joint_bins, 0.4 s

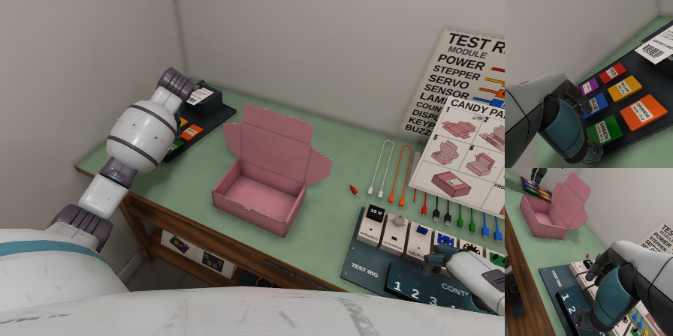R joints 62 55 -51 127 56 -54 8, 599 -90 965, 17 13 -98, 58 79 21, 60, tips 21 18 153, 30 98 155, 5 98 154. L joints 35 43 17 88 1 -104 70, 574 788 890, 0 -2 -100, 12 -99 1, 60, tips 21 -18 153, 30 -97 155, 6 -98 154. Torso joints 490. Base. Camera 167 28 1558, 51 46 -72, 68 -74 1

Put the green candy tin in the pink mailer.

128 128 128 128 128 128 128 129 128 128 128 128 128 128 128 128 128 126 126 126 117 127 140 131 128 128 128 128 128 128 128 128 128 128 128 128 128 128
